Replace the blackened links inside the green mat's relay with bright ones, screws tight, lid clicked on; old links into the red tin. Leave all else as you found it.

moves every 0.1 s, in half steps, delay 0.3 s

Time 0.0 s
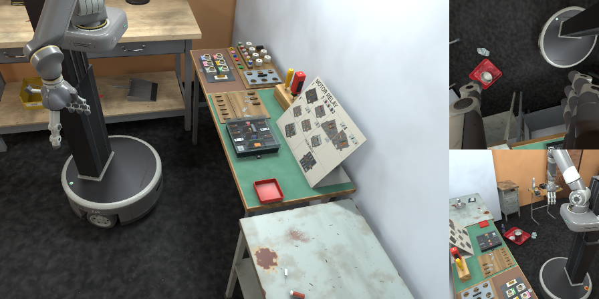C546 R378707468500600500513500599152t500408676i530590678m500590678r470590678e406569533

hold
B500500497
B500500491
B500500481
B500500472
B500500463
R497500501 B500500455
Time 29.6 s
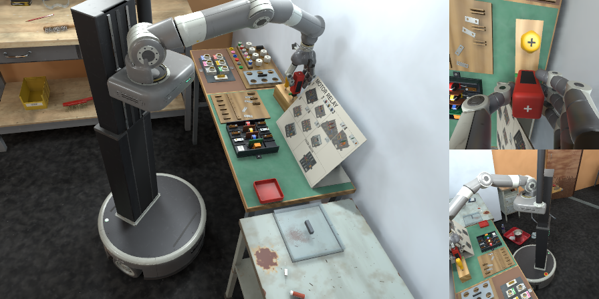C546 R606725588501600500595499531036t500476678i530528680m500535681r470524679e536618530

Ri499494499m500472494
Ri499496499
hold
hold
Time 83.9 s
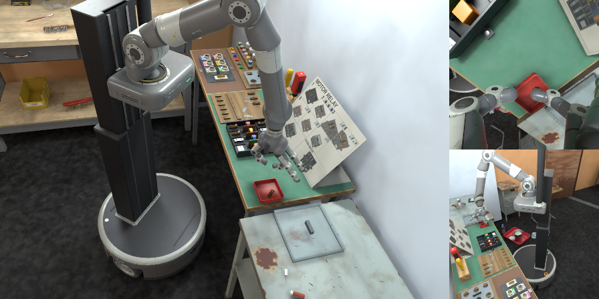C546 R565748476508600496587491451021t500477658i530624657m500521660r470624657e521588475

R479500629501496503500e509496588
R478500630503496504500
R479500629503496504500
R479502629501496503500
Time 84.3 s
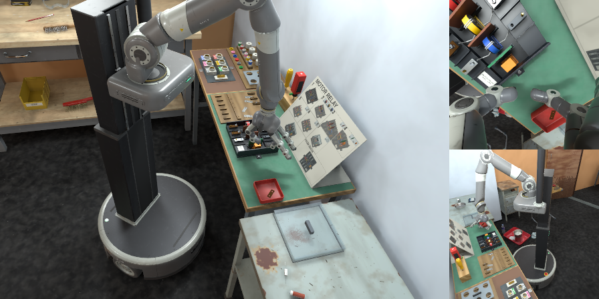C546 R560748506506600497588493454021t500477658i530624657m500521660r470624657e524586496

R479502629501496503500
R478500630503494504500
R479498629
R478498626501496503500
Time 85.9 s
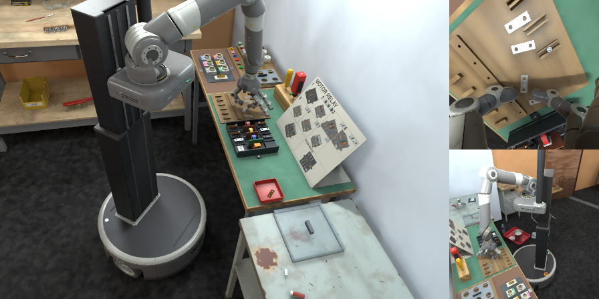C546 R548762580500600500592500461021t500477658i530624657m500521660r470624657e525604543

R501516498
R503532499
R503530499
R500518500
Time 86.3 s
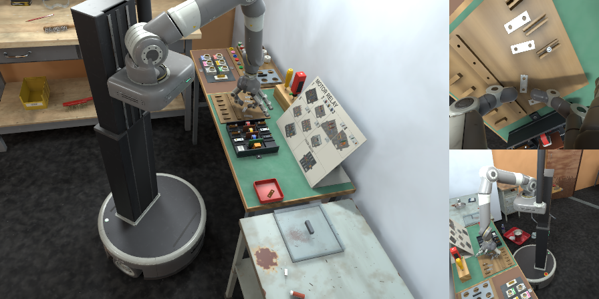C546 R548763580500600500592500461021t500477658i530624657m500521660r470624657e525605543

R498508499
R500502500
hold
hold
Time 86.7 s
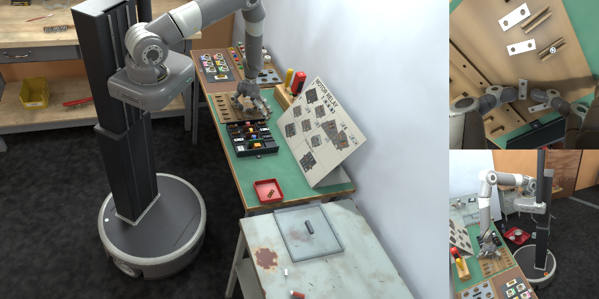C546 R548768580500600500592500461021t500477658i530624657m500521660r470624657e526609544

Rt500505500m500495500
hold
Rt500505500m500495500
Rt500504500m500495500
Rt500503500m500495500
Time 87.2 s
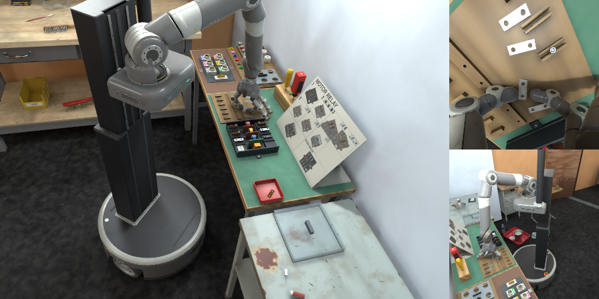C546 R548768580499600500592501461015t500479658i530624657m500518660r470624657e526609544

Rt500503500m500495500
Rt500504500m500495500
Rt500500499i500499501m500497499r500499501
Rt500502497i500495504m500494496r500495504
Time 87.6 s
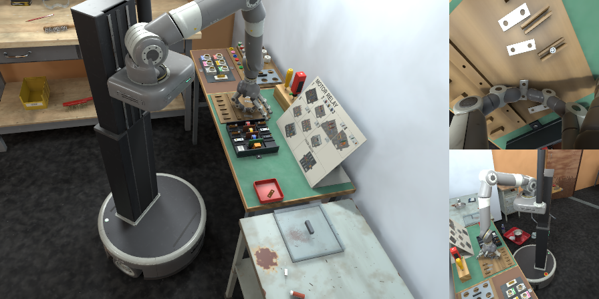C546 R548768580500600500592500461008t500483658i530624657m500514661r470624657e526609545

Rt500504496i500493506m500491494r500493506
Ri500492506r500492506
Rt500506497i500492506m500491495r500492506
R500496500i500492506r500492506
R500492500i500492506r500492505
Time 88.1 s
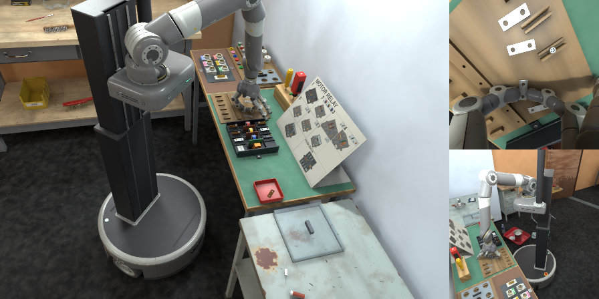C546 R548768580500600500592500461007t500482658i530619661m500513660r470618662e526609545

R498474499i500492505r500492505
R498448499i500492505r500492505
R505426491500504500500i500492505r500492505
R510414476500512500500i500492505r500492504
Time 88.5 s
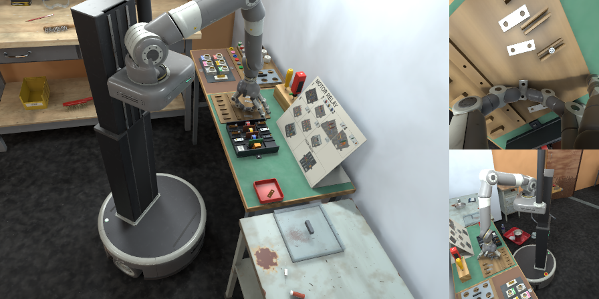C546 R548766580500600500592500461007t500482658i530613666m500513660r470610668e525606544

R524430445500526500500i500492505r500491504
R541462408499544502500i500491504r500493504
R553488385501556503500e521486425
R555498380502558501500e523494424
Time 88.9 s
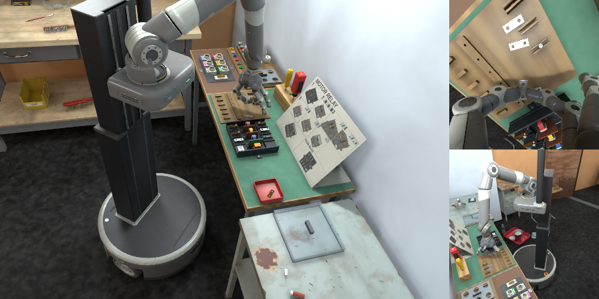C546 R551748574501600500587499451007t500482658i530602673m500513660r470599674e521593536

R554500377500560500500e519498429
R554500379499560502500e517502432
R551512389500554500500e519512442
R542536405500544500500
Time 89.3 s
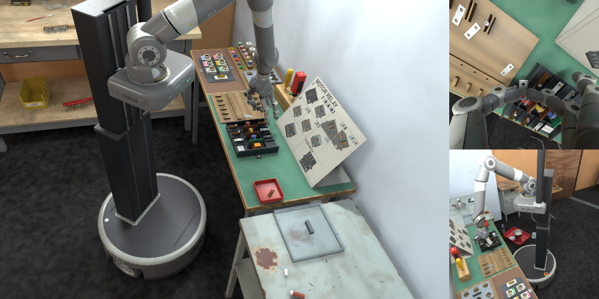C546 R561747551500600500562500422007t500482658i530595676m500513660r470595676e525590520

R527550435498530499500
R512548472498514499500
R503534495
R499514502
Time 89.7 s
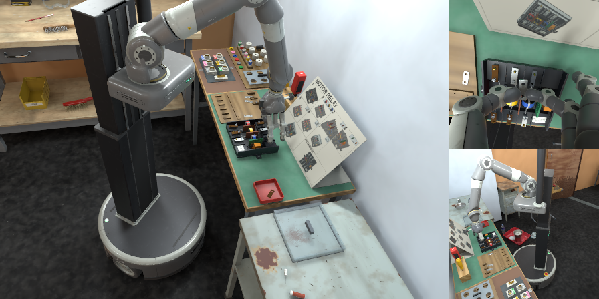C546 R571752528499600500528500404007t500482658i530595675m500513660r470595677e531596509

hold
hold
hold
R500504500
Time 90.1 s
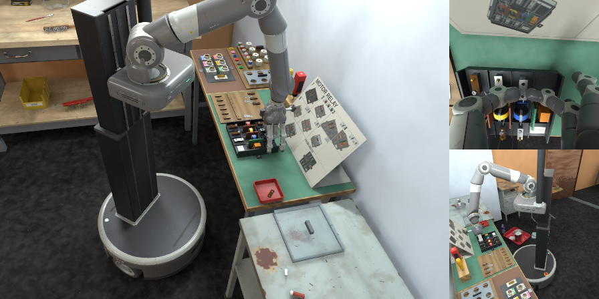C546 R572758526500600500525500403007t500482658i530595675m500513660r470595677e532600510

R499510502
R499510502
R500508500
R498508499
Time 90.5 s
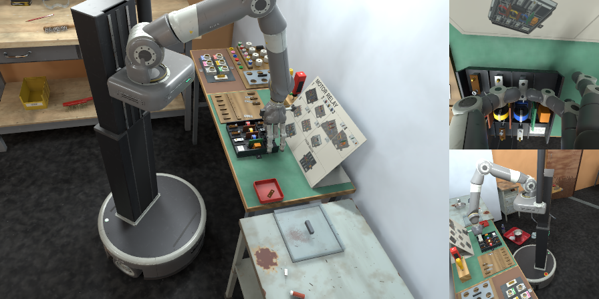C546 R572759526500600500525500403007t500482658i530595675m500513660r470595677e533600511

R498508499
hold
hold
R500500500
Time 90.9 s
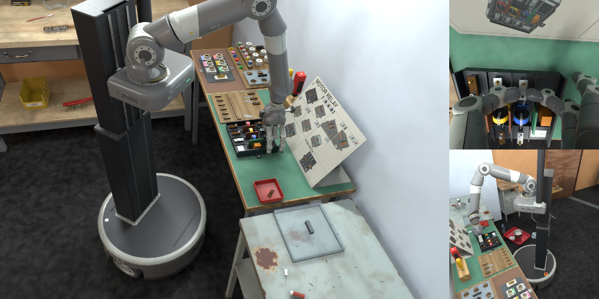C546 R572761526500600500525500403007t500482658i530595675m500513660r470595677e533602511

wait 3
Rt500503499m500495498
Rt500501500m500499500
Rt500498500m500502500
Rt500497500m500503500
Rt500495500m500505500
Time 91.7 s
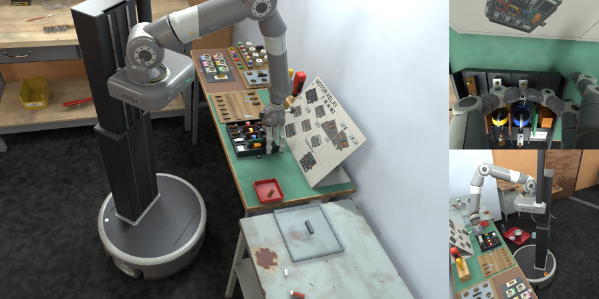C546 R572761526500600500525500403007t500482658i530595675m500513660r470595677e534602511

Ri500513493m500506500r500514492
Ri500520489r500517491
Rr500517490
Ri500517489r500516489
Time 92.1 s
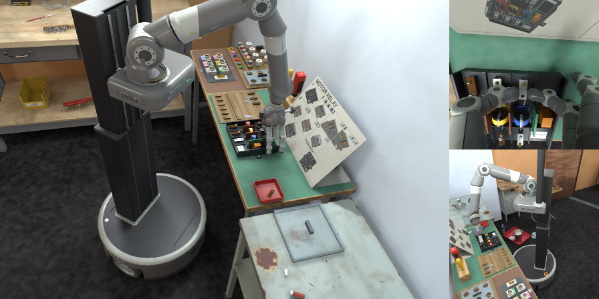C546 R572761526500600500525500403017t500478658i530601673m500518660r470601674e534602511

Ri500511492r500511491
R498482499500498500500t500501500i500508493r500510491
R498452499500494500500t500501500r500506495
R488440501500472500500i500503497
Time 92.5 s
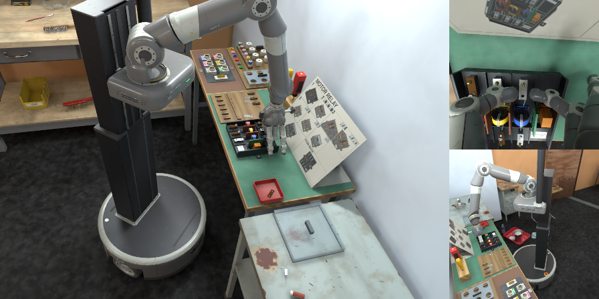C546 R572761526500600500525500403019t500477658i530622659m500520660r470619662e534602511

R473456504500434500500
R464478504500410500500i500505496
R462492503502402501500i500505496e494488463
R462498503499400502500i500504496e499494463
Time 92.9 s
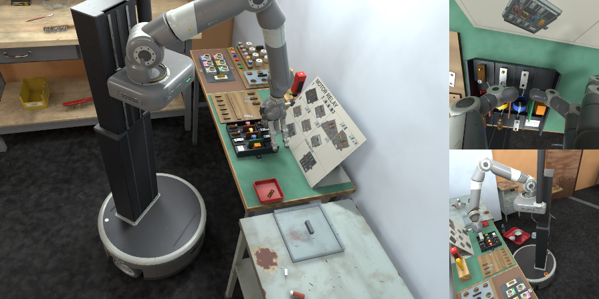C546 R568750527501600500557499418018t500478658i530621661m500520660r470625657e529593508

R462500503499400502500i500502498e500498473
R461500505499400502500e498496478
R461500505500400500500i500503497
R462500503500400500500
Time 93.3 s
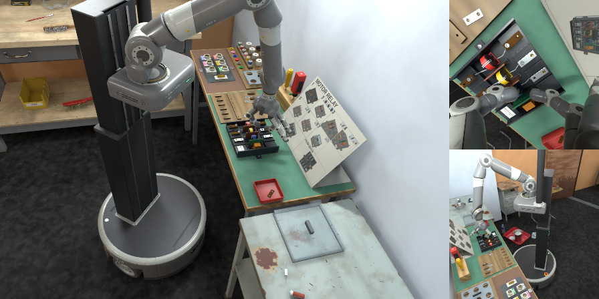C546 R560750528501600500596499473018t500478658i530622659m500520660r470624657e528591502

R462500503499402502500
R462500503499402502500
R462500503500400500500
R462500503500400500500
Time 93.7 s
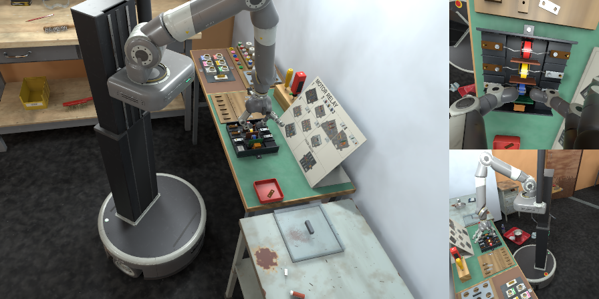C546 R552750529501600500587500549018t500478658i530622659m500520660r470624657e527590499

R461500505499400502500i500504496
R464504504499404502500
R464508504500410500500
R471518503500432500500e507510513
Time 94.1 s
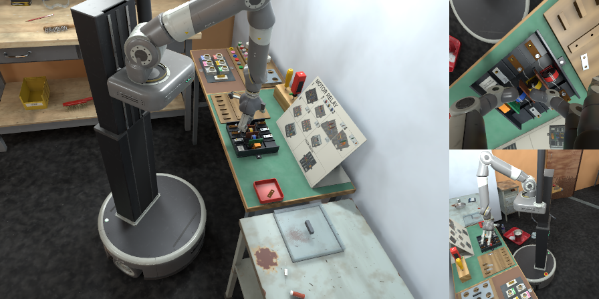C546 R543750530500600500526500597018t500478658i530622659m500520660r470624657e526589497

R486532502500468500500e517524515
R497532501500492500500
R501516498
hold
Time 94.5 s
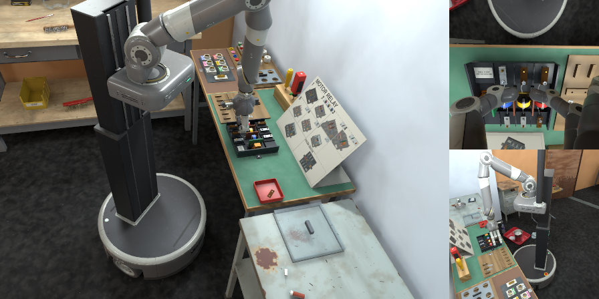C546 R538754530500600500475500597018t500478658i530622659m500520660r470624657e528592499

R498498499500500500500
hold
hold
R502514501t500501499i500502498m500498499
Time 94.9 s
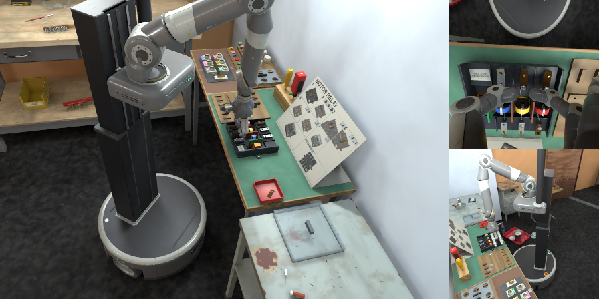C546 R538756530500600500475500597018t500478658i530622659m500520660r470624657e529593500

R502526501t500504498i500500499m500494497r500498502
R500518500t500501499i500502498m500498499r500500499
R500504500t500504499i500501499m500495498r500498502
Rt500501501i500506495m500501502r500502498
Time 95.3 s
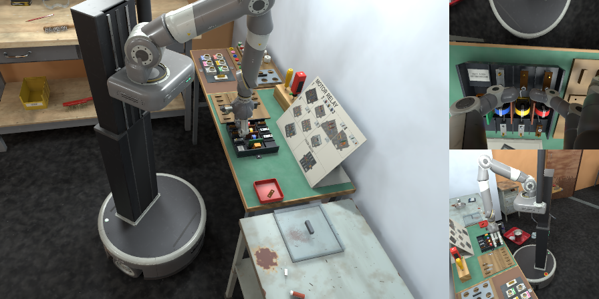C546 R538759530500600500475500597016t500479658i530621660m500518659r470624658e531596502

Rt500501500i500504496m500498500r500502498
Rt500502501i500505495m500498502r500503497
Rt500504501m500496501r500503497
Rm500496501
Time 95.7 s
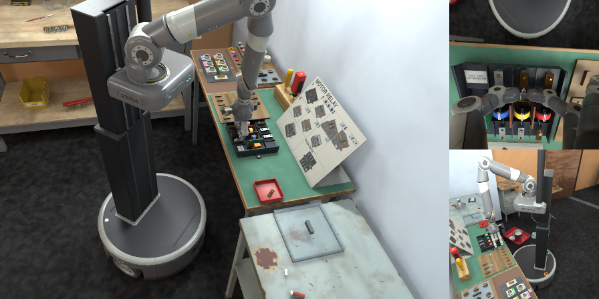C546 R538760530500600500475500597011t500481657i530621660m500516659r470622660e531596502

Rt500505500m500495500
Rt500505500m500495500
Rm500495500
Rt500501498m500497498
